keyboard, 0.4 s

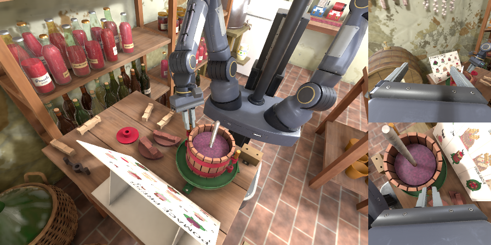R 58 494 464, 19 92 -34, -87 0 -49, 13. L 518 239 323, -87 7 -48, -47 14 87, 110. Base. Camera 1439, 5 72 69, 100 -7 0

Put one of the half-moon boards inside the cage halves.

R> z12
